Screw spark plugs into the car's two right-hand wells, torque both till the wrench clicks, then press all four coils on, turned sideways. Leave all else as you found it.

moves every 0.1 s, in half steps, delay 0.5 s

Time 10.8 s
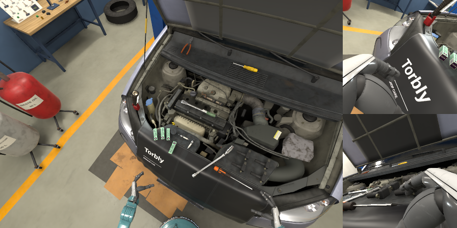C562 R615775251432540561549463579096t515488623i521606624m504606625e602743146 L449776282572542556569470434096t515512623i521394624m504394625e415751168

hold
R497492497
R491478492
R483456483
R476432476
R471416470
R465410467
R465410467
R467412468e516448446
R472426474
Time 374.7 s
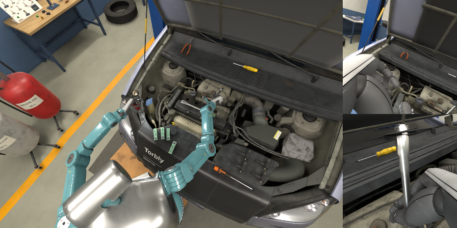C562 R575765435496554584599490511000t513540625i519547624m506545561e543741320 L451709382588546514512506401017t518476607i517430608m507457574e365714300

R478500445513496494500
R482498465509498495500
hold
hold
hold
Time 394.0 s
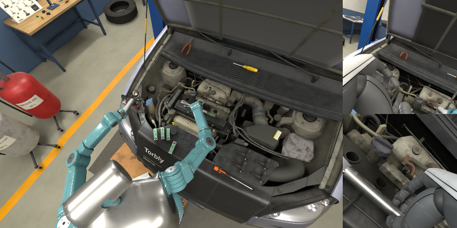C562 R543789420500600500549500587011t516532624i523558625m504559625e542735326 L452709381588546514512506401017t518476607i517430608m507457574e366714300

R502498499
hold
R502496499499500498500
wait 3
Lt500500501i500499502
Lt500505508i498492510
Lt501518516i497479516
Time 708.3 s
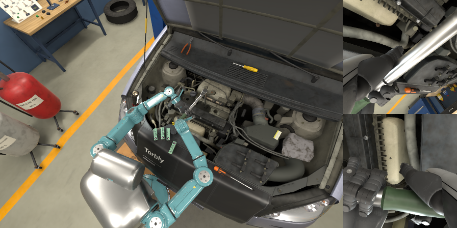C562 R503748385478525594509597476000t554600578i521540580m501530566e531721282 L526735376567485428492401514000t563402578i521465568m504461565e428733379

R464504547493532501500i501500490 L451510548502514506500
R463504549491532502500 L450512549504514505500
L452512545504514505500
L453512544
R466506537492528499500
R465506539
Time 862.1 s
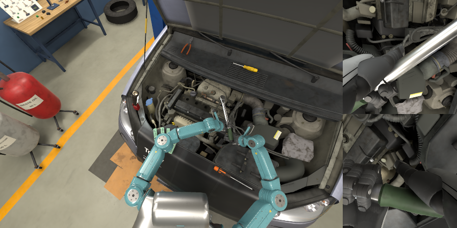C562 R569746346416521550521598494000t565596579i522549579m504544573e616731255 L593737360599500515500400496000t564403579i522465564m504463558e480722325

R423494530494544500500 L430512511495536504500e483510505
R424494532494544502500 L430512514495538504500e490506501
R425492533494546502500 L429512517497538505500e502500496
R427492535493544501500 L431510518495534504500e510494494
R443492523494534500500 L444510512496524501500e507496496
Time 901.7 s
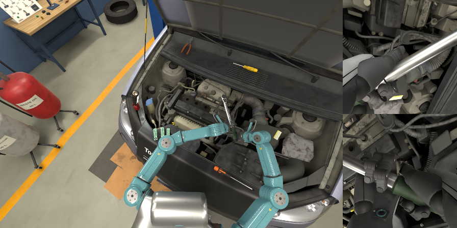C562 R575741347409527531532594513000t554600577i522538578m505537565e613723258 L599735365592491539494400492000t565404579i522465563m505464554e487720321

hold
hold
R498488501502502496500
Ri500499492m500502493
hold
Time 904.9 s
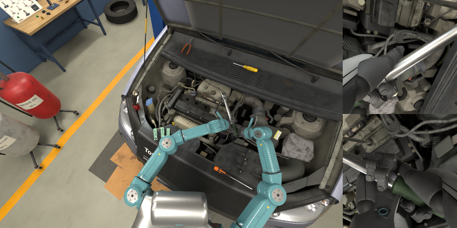C562 R575735350410528533534593514000t564596579i521537576m506534561e611719261 L599729368591490540493401491000t564403579i523464564m506464554e488718320

R503500503507500496500i500499492 L504492502508498501500
R503500503509498498500 L504492502508498501500
R502500506509498498500 L504490502508498501500
L503492500
Ri500500492
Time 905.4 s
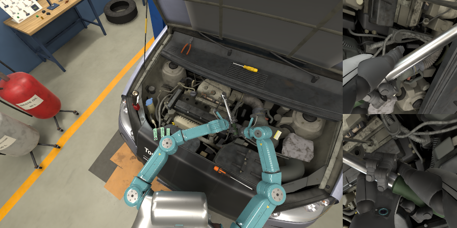C562 R575735351410529532535593514000t564596579i521537576m505534561e610719261 L599729369591488540492401490000t564403579i523464564m506464554e488718320

R499498498
hold
hold
L500490497507500502500
R499498498507500499500 L500486497
L500486497508500503500
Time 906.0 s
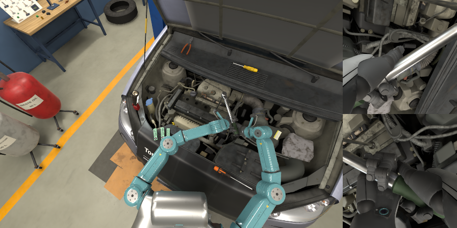C562 R576736352410530532536592517000t564596579i522536575m505533560e610719262 L600729370590486541490401488000t564403579i523464564m506464555e489718319

R499500498508500501500 L500486497
Ri500500492 L500496497505498503500
R500502500503500500500 L502492499
hold
Ri500500492 L500494497501500502500
L499496498
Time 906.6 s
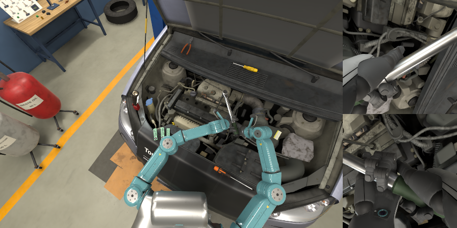C562 R576735352410530533537591519000t565596579i521535574m505533560e610719261 L600727369590484540489402485000t564404579i522464564m505463554e489718319

hold
hold
hold
R499478498504500502500 L500476500500500500500i500500496m500499499
R499456498 L499454498i499494517m500497522
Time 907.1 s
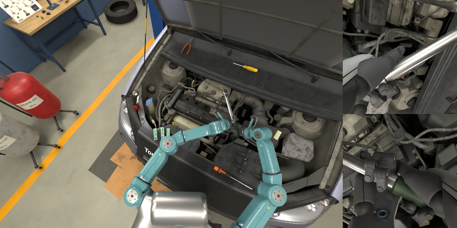C562 R576736352410529533537590521000t565595579i521535574m505533559e611720260 L600726369590484540490402483000t565404579i522464564m505463555e489717319

R495442494507500502500 L496440493i500473535m500479545
R489442488507500502500 L492442488i501457536m500453552
R487442482508500501500 L491446484i502466521m500448534
R483442478508498501500 L488454484i501482507m500460514
R479448473i500500492 L483460480i501492502m499472501
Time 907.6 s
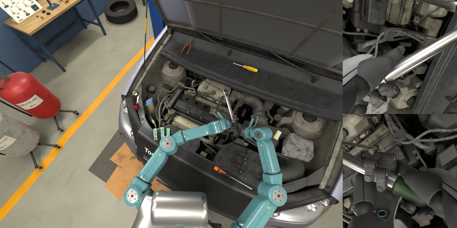C562 R576733352410529534537590522000t565595579i521534573m505533559e611720260 L600724369590483540489402483000t565404579i522464565m505464555e489717319

R478454469e513482478 L482466479t501501501i500495501m498483499
R475462466e516484473 L482474479m499494499
R477466464 L482478479t500501501i500499500m500512500
R479472467 L483484478t500501501m501516500
R481474472 L482488476m501513500
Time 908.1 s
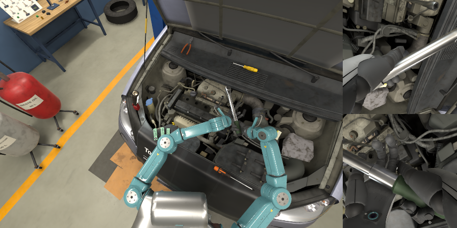C562 R574720348410526536536590523000t563597578i521534573m505532559e612715258 L597709367590483540489402483000t564404579i523424604m505410612e487709319

R483478475506498498500 L475492471
R486478478 L465496469t500501500m500503500
R490480482 L447500464
R492482485 L428502457t500500499
R492484485 L413504452e409488524
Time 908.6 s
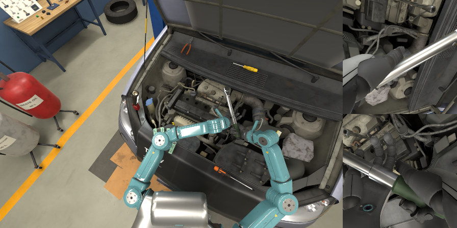C562 R569713340410526535536590524000t564596579i521534573m505532559e616711253 L592702361590483540489402483000t564404580i523420605m505412611e481704321

R491484487 L407506451t500499500e410488518
R490482485506498500500 L425508462
R490476485505498503500 L444510475
R488468484499496514500 L436512482
R485462486493496525500 L413512486498498501500
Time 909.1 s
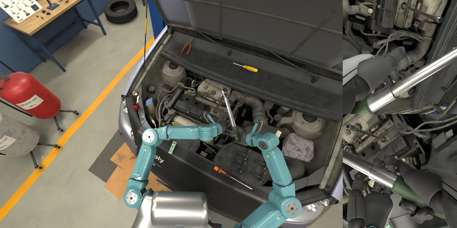C562 R566709335410526535536590525000t564596579i521534573m505532559e617709250 L579701351590483540490402483000t564405580i523420605m505416612e468701326

R481462490488494535500 L395508502500496500500
R480464496486492542500 L388502518500494500500e394512492
R482466500484490546500 L389498534498492501500e390512484
R482466500483490547500 L388496542498490501500e395516477
R480466499484492549500 L388496545500490500500e398524472
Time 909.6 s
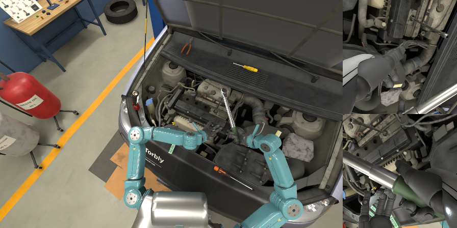C562 R563703331408519533528593523000t564596579i521534573m505532559e617708249 L559703343590483541490402483000t564404580i523420605m505416612e450701329

R480466499484492549500 L387494543501492502500e399526464
R480464499484492546500 L388494542501492502500e408526458
R480464499484492546500 L388494545500490500500e415528455
R479464497484492549500 L388494545500490500500e422528451
R476466497484490549500 L389494544500490500500
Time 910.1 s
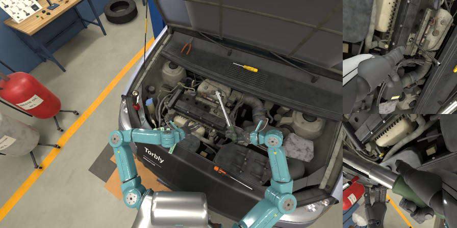C562 R558693330404486526487599506000t564596579i521534573m505532559e615712254 L530703350587484547491402482000t564404580i523420605m505416612e423704326

R476464497486490547500 L394496543500492500500
R476464497486492547500 L401496539500492500500
R478464496484492549500 L424496529500494500500
R478462496483492547500 L451496519500496500500
R478462496484492549500 L477498510
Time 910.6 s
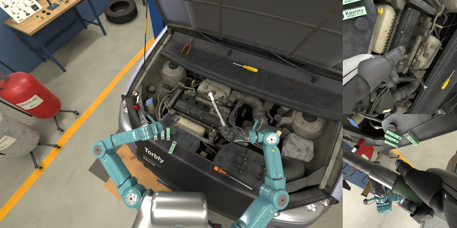C562 R553683330417450527446583485000t565596578i521534573m505532559e613720258 L500702362583484554493402481000t564404580i523420605m505416612e399712315

R475462495484492549500 L491500502500498500500
R475462495484492546500
R478464496486492542500
R483472496492494533500
R489480496494498524500e484526506
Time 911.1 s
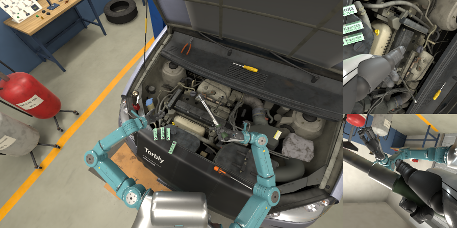C562 R548673330443425534418547467000t565596578i521534573m505532559e611732261 L480701370580484558494402481000t564404580i523420605m505416612e388717305

Ri500500492e494512502
R499494498504500505500
L500498500
hold
hold
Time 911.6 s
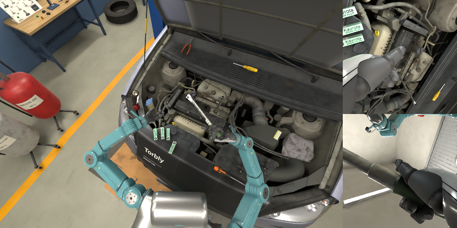C562 R544664329470415544410510458000t565596578i521534573m505533559e604743264 L479701370580484558494402481000t564404580i523420605m505416612e387717304

hold
R499496498 L502500499
R500496497
R500496497
hold
hold
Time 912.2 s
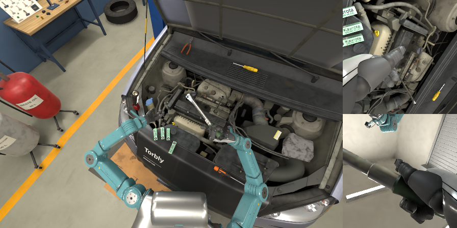C562 R544664329473415544410507458000t566596578i521534572m505533559e604744265 L480701370580484558494402481000t564404580i523420605m505416612e387718305

hold
Lt507509506i499497507m500499501
Lt512536523i499490516m500495505
Lt496566539i498481518m499488510
Lt459586537i499480510m499482511
Lt446573521i499488503m499484508
Lt458545504
Lt479521497i500499500
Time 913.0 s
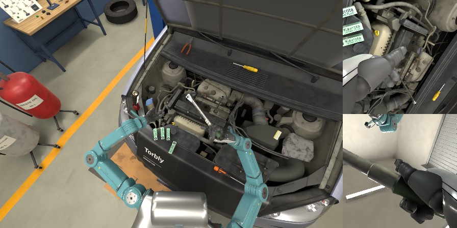C562 R544664329472415544410507458000t566596578i521534572m505533559e604744264 L480701370580484558494402481000t568409584i523417610m505415612e387718305

Lt493509498
Lt494503499
hold
hold
L500500497499500498500
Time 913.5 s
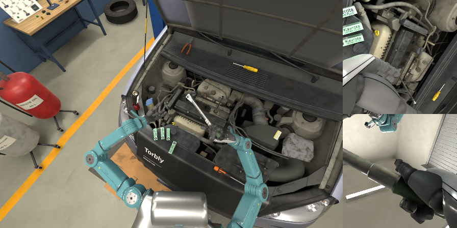C562 R544664329472415544410507458000t566596578i521534572m505533559e604744264 L480701370580484558494402481096t523507625i521394624m504394625e387718305

L500502494495500497500
L501504492492502494500
L501506489488502492500
L500510484482504489500
L498510480476504484500
